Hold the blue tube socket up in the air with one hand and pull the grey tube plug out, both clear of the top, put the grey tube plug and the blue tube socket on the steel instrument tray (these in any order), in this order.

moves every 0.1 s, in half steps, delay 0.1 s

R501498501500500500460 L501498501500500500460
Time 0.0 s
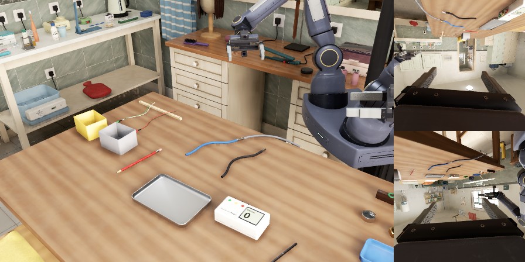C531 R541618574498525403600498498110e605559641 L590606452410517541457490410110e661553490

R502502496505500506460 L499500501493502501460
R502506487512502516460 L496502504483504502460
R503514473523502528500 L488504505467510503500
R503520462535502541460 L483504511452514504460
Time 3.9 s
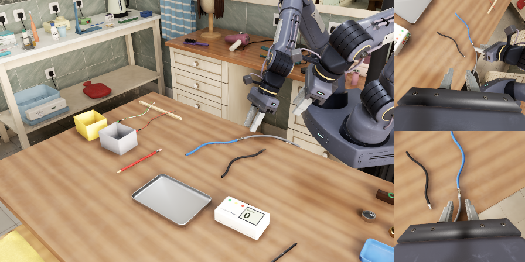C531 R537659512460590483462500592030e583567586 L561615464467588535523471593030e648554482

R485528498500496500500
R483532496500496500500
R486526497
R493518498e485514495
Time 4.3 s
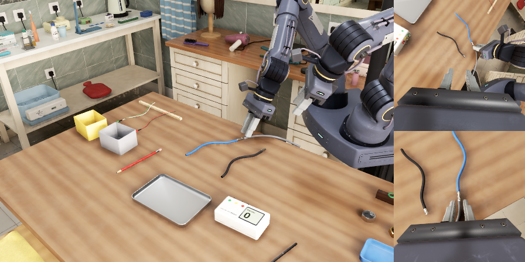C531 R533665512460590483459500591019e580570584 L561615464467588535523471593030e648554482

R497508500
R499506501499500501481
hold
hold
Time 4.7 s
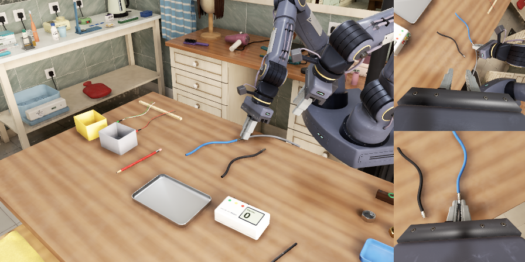C531 R533666511460590482459500591006e579571584 L561615464467588535523471593030e648554482

hold
R501496501500498500500
R501478501500496500500
R501454501500494500500 L501498504
R503422503500490500500 L499498514497506503500
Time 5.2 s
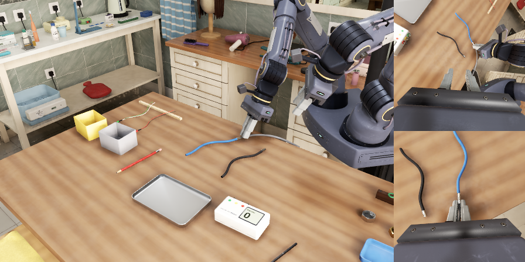C531 R532663511460590481457500590006e579570586 L561615464467588535523471593030e648554482

R503398503500486500500 L493498525494512505500
R503386503501480501500 L488498541493522510500
R501384504501472501500 L482500552490530512500
R504400507501460501500 L481500559488534514500
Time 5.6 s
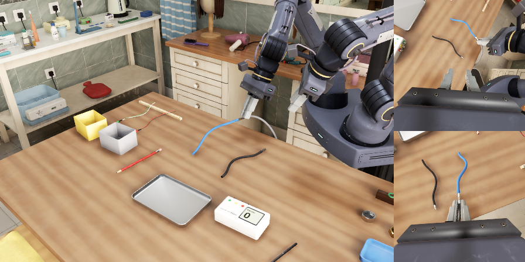C531 R533641511463590476445499583006e582565595 L558615471467588535537478590030e649554482

R505418512500450503500 L478500561485534514500
R508448512501446504500 L479500560485534514500
R509470513501444504500 L479500560488534514500
R509484513501442504500 L479500560488534514500
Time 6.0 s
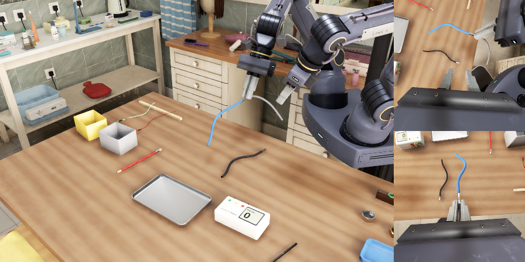C531 R534629513472589465418497558006e581564606 L554616483468588535560490579030e648554482

R508490514500442503500 L479500560488534514500
R509492516500442503500e466526537 L480498561487536515500
R509492516501442504500 L482498560487534515500
R509490516501442504500 L479500560487534515500
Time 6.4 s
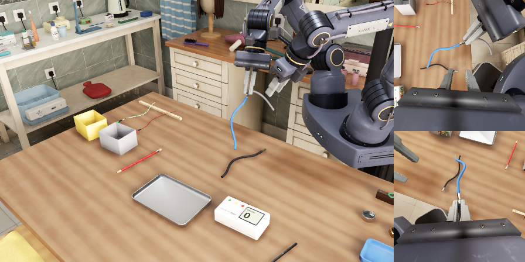C531 R535627516486589456402494520006e575569613 L549616495467588535578504562030e646554481

R511490515503442503500 L479500560488534514500
R509492516501444501500 L479500560488534514500
R511492517500446503500 L481500556488532514500
R509492516500456503500 L485500546490526509500
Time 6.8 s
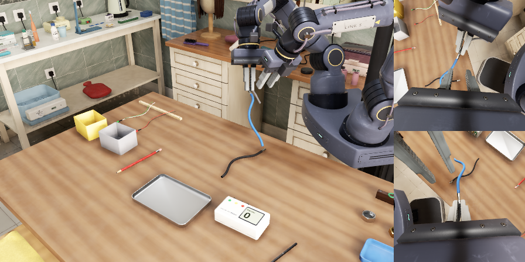C531 R537626519500589455401493485006e571573616 L545616506468588535589515544030e642554482

R507494510500468503500 L492498532493518507500
R504498504501484501500 L496498517497510506500
hold
R503498500
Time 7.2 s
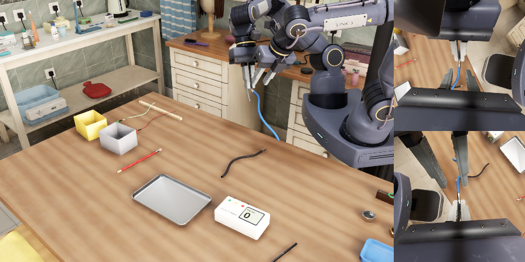C531 R538625520507589456406491467006e568576617 L543616511467588535592521533030e639554482

hold
hold
hold
hold
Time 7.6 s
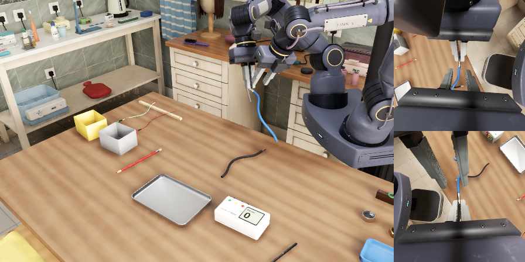C531 R538625520507590456406491467006e568576617 L543616511467588535592521533030e639554482

hold
hold
hold
hold
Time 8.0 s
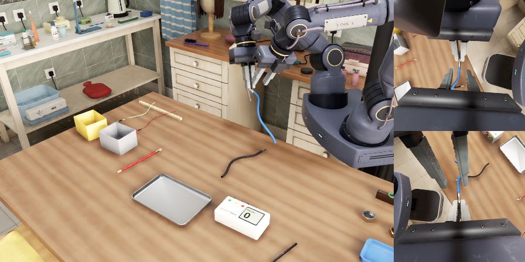C531 R538625520507590456406491467006e568576617 L543616511467588535592521533030e640554482

hold
hold
hold
hold
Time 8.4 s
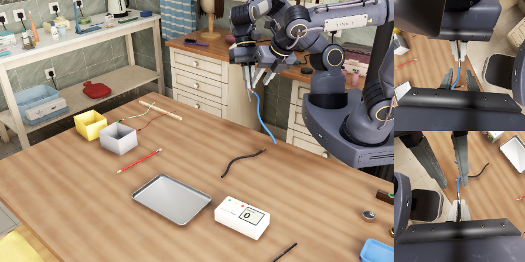C531 R538625520507590456406491467006e568576617 L543616511467588535592521533030e640554482

hold
hold
hold
hold
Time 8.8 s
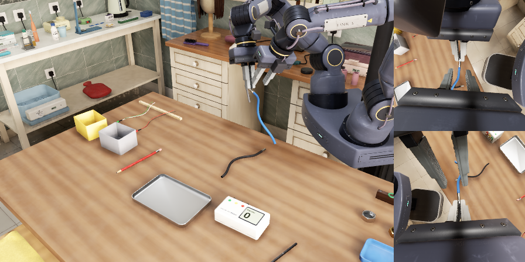C531 R538625520507590456406491467006e568576617 L543616511467588535592521533030e640554482

hold
hold
L497514506500500500494
L493528510
L490540512
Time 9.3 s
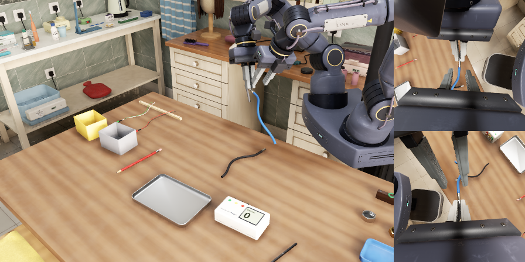C531 R538625520507590456406491467006e568576617 L543618512468588535592521533030e638554482

L488540514
L491532511
L494522508
L497510506
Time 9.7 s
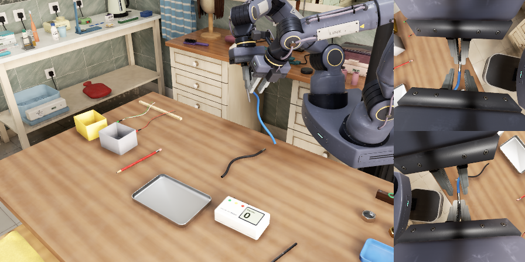C531 R538625520507590456406491467006e568576617 L540626514468588535592521533024e634554483

hold
hold
L504498502500500500476
hold
hold
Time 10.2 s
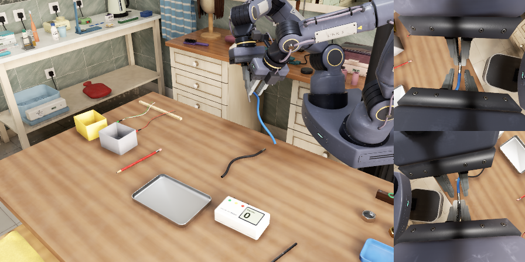C531 R538625520507590456406491467006e568576617 L540627514468588535592521533024e634554483

L501498501
hold
hold
R503498503
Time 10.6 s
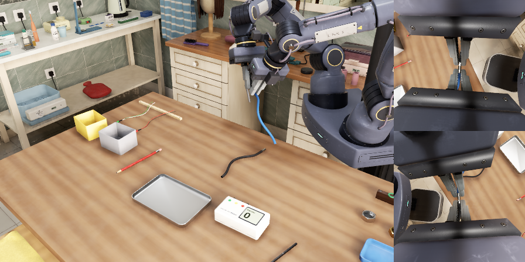C531 R538625520507589456406491467006e568576617 L540626514468588535592521533007e634554483

R501498507
R498498513
R496498517
R493498522
R490496531 L503500494497498500500
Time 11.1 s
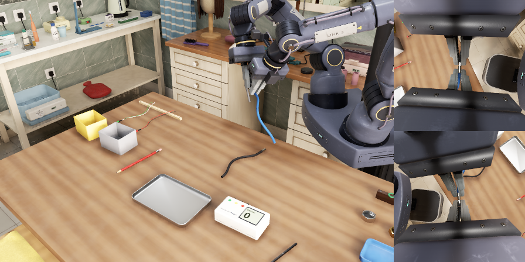C531 R538625522508589455406491467006e568576619 L540626515468587536592521533007e633554483

R485496543
R485496546
R490496536
R495498524
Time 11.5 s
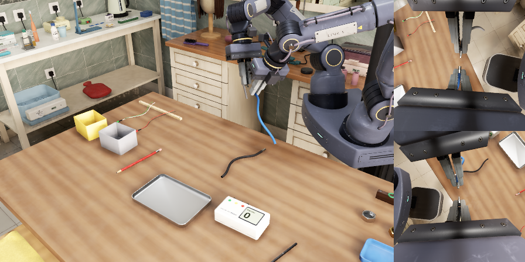C531 R535624529507589456406491467006e570575624 L540626514467588535592521533007e634554483

hold
R501500501
hold
hold
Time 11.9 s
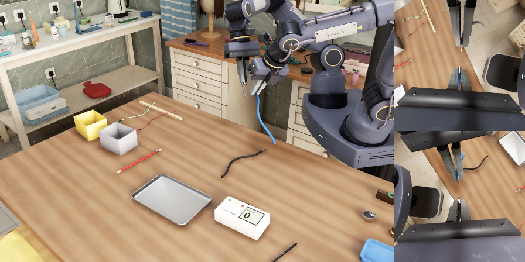C531 R534624531507589456406491467006e570575624 L540626514467588535592521533007e634554483

hold
hold
hold
hold
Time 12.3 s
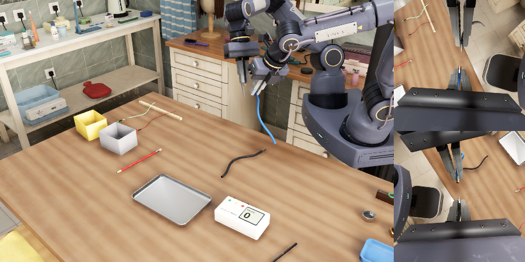C531 R534624531507589456406491467006e570575624 L540627514467588535592521533007e634554483

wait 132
R501500499 L499498499500498500500
R497500497500506500500 L491498484501492499500
R490502493500516500500 L477500464503482500500
R481502485499528499500 L460502439504470499500
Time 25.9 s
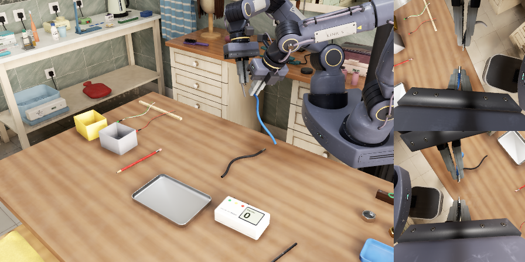C531 R533625530505589456404492472006e570575624 L537626511466588534590520539007e633554483

R475504479499538499500e499498484 L447502419506458497500
R470504476497544497500 L439502404507452499500
R468506477497546497500 L438502403507452499500
R468504477499546499500 L439500404507452499500
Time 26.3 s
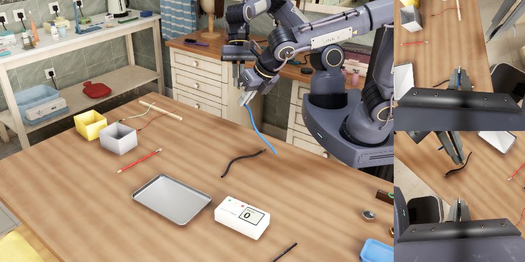C531 R527626526494589455400494501006e570574620 L525627493458587526574516566007e626556482

R467504479499548499500 L440502403506450497500
R468506477499548499500 L440502403506450497500
R467506479497548497500 L439502401506450497500
R470506479497546497500 L439502404507452499500
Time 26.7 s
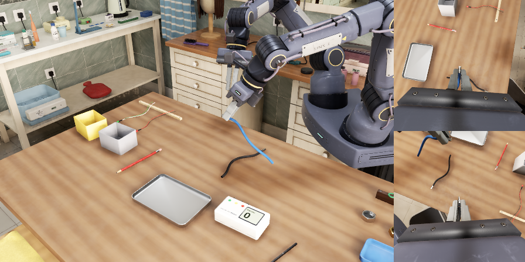C531 R520627521481589458406496534006e572572613 L512628472453587515547510588007e614560481

R468508480499548499500 L440502403506452500500
R466518477499548499500 L440504403504450499500
R461530476499548499500 L439510407506452497500
R456548476497544497500 L436524412507454499500
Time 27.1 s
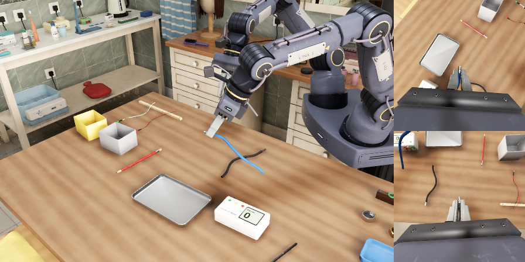C531 R512631516469589466423498563006e572572602 L499629452452587502514506599007e600568480

R453564473499540499500 L437542420506456500500
R456576476499530499500 L439562437504462499500
R463578477499522499500 L443576452503468500500
R465582480499516499500 L447588470503474500500
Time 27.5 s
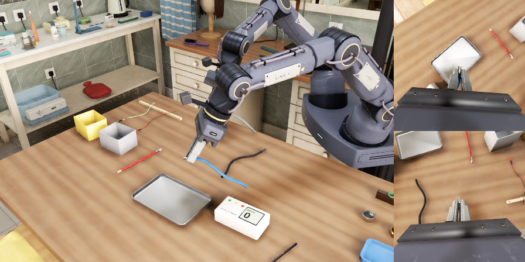C531 R503646510464589473439500580006e567579591 L486642438454588492486501599007e584583478

R465582480500514500500e469556458 L453592481503480500500
R471572483499510501500 L458590490500486500500
R477560486499508501500 L462580491500488500500
R483542491 L473558495500492500500
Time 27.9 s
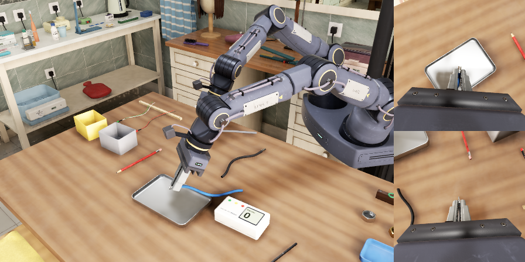C531 R496662506462589475446500584006e562589583 L476660434455589488475500597007e573600477

R490526495500502500500 L486536497
R497512500 L494514500
R499504501500500500516 L500504503500500500515
L500500503
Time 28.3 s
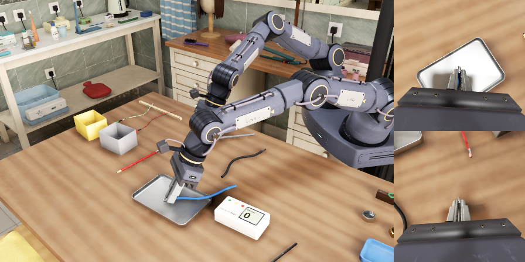C531 R494666505462589476447500585006e561592581 L474665434456589488473500596007e571607476

hold
hold
hold
hold
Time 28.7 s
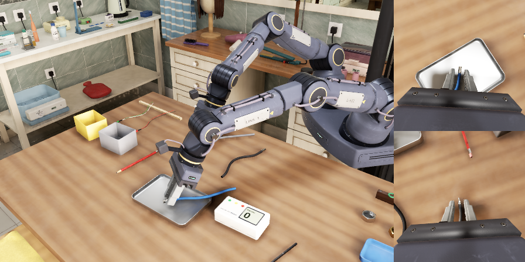C531 R494666505462589476447500584022e561592581 L474665434456589488473500596022e570608476

hold
hold
hold
hold
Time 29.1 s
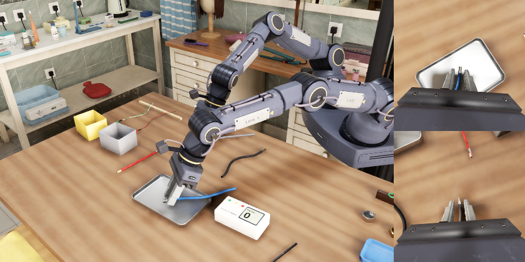C531 R494666505462589476447500584022e561592581 L474665434456589488473500596022e570608476

R503498503 L505496506
hold
hold
hold
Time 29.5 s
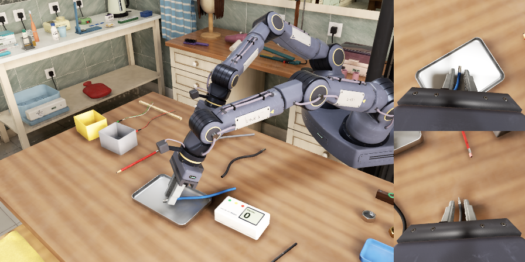C531 R494666505462589476447500584022e561592581 L474665434456589488473500596022e571607476

hold
R508482509 L513480505499500501508
R515464516500500500538 L524458508
R514440536 L539426516
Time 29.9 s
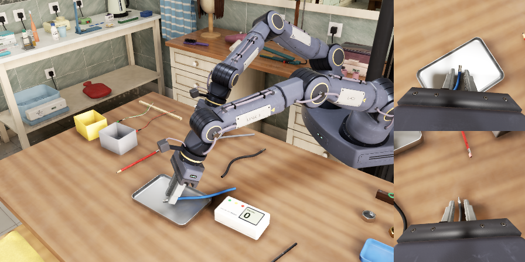C531 R495663507462589476447500585022e562589583 L476662434455588487473500596023e573601477

R509430557 L547412525500498500500
R494432579 L550418552501496499500e542406543
R485444590 L548442581501492499500
R479452598 L540468602501490499500
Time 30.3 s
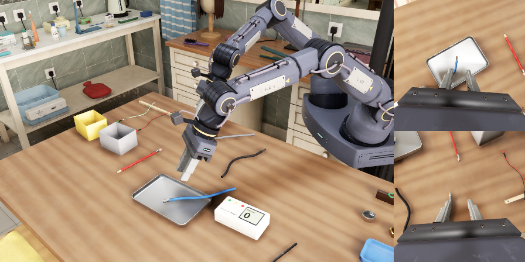C531 R495650521462589476447500585055e565580595 L485647444456589486470500595030e582581485

R477452600 L534484610500488500500
R478454597 L531494610499488499500
R478456597 L531496613500488497500
R479454595 L531496616500488497500
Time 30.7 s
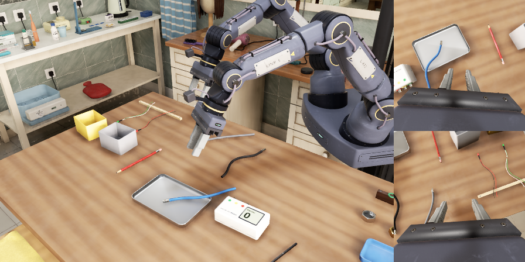C531 R490641541462589476446500584060e568575609 L492645466457589483462500593030e589570499

R481458588e509494557 L529498614501488499500
R484466572 L529496614501488499500
R488476549 L529496612500486500500
R496486522 L528500610500486500500
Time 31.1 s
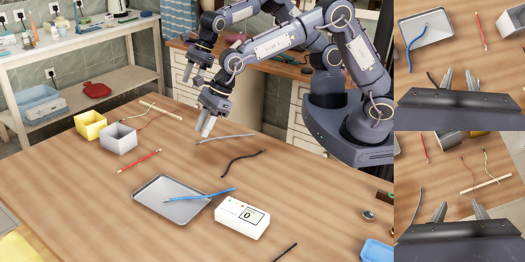C531 R487634556462589476446500584060e570574619 L498644490459589479454500589030e594565514

R500494508 L525508607500488497500
L510534588500490497500
L496558558501492499500
L485564525
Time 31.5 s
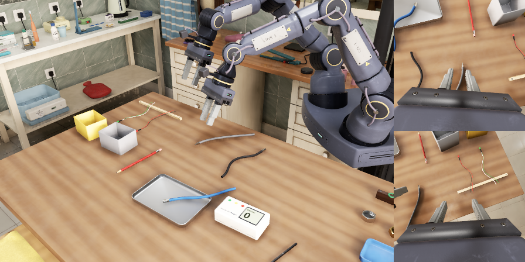C531 R486633557462589476447500584060e570574619 L500651508462589476447500585030e594567527

L484550501
L490526493
hold
hold
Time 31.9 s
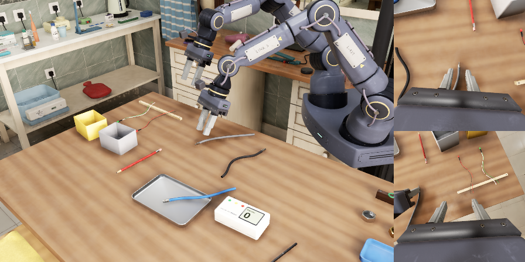C531 R486633557462589476447500585060e570573619 L497658508462589476447500585030e590570528

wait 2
L501500499
R501498499 L502500496
hold
R503498497
L501498499
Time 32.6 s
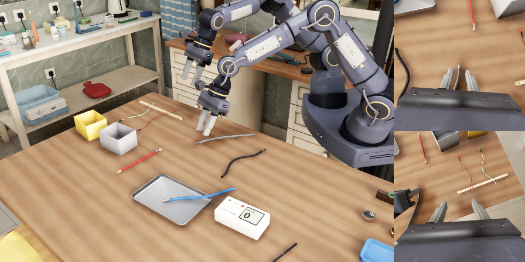C531 R486633556462589476447500585060e570574619 L497658507462589477447500585030e590570528

hold
L500500500500498500489
L499510499500496500500
L495520494499494501500
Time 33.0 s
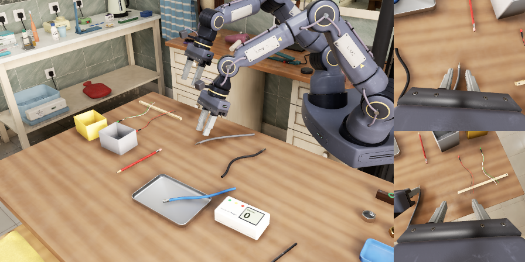C531 R486633556462589476447500585060e570574619 L497658507462590476446500584030e589571528

L491530490499492501500
L489534491500490500500
L490530493
L495518494
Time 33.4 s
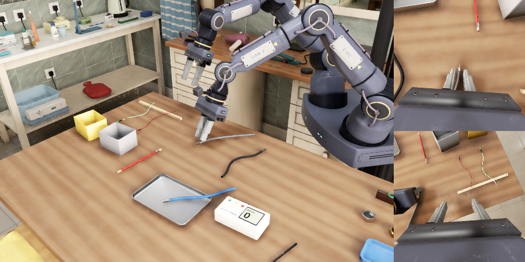C531 R486633556462589476447500585060e570574619 L495665506464589474441500581019e585576530

L497508497
L500504500
hold
L501500499
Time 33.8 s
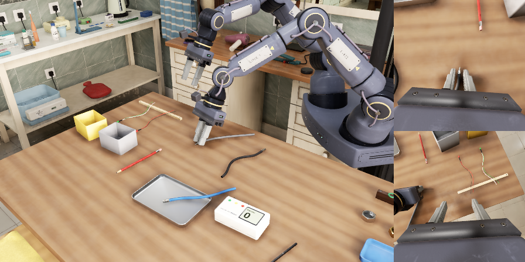C531 R486633556462589476447500585060e570573619 L494667505464589474441500581019e584577530

L501500499500500500481
hold
hold
hold
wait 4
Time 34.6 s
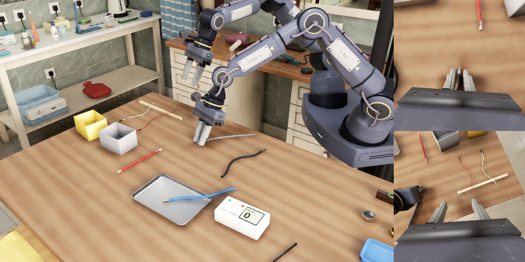C531 R486633556462589476447500585060e570574619 L494667505464589474441500581018e584577530

hold
hold
L503496500
L502480496
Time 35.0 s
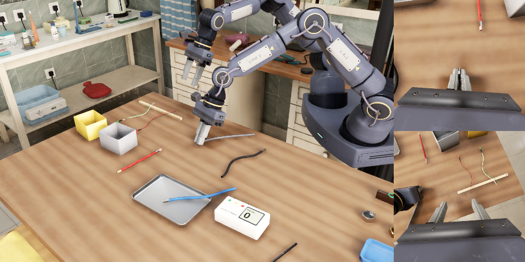C531 R486633556462589476447500585060e570574619 L494667505464589474441500581007e584577530

L500458492
L498428486
L498406483
L497394479
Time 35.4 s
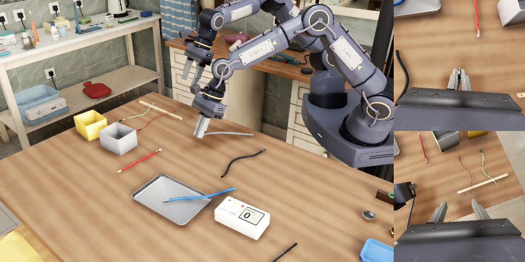C531 R486633556462589476447500585060e570573619 L493654503464589474441500581007e587572526

L494390473e516482479
L490398460499500501500
L487406444498500504500
L482426424497500506500
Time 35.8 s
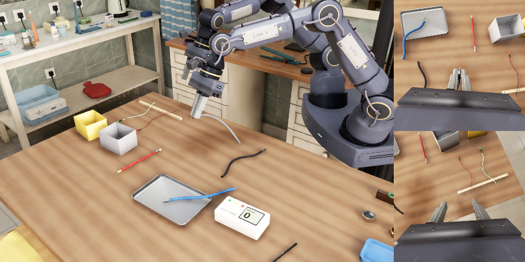C531 R486633556462589476447500585060e570574619 L491633495463589473441500581007e590569521

L477442407495500507500
L475466396494500505500
L473484394495502507500
L470500394494502508500
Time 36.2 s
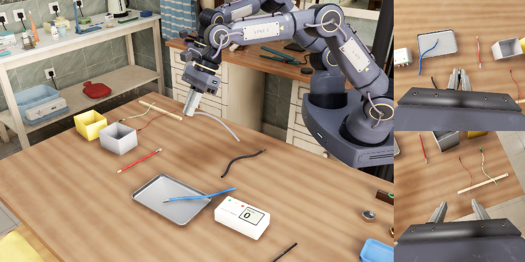C531 R486633556462589476447500585060e570574619 L486625475459587471442500581007e586571510

L467512397494500508500
L464536405495500507500
L462556418495502507500
L462574435
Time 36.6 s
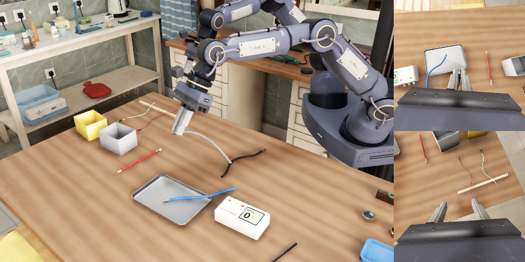C531 R486633556462589476447500585060e570574619 L478632455455584468442500582007e578580500

L462586450498500504500
R501500501 L465596465498500504500
L466596475
L468592480
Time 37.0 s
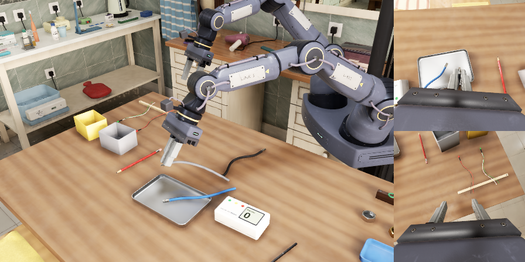C531 R486633556462589476447500585060e570574619 L470651447454582467442500582007e570594494

L472580482499500501500
L482556487
L490532493
L496512496
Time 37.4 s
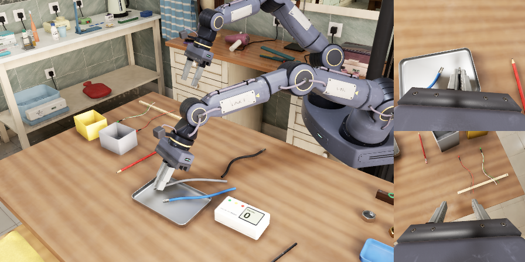C531 R486633556462589476447500585060e570574619 L465664443453582467442500582007e566606491

L499508499500500500515
hold
hold
hold
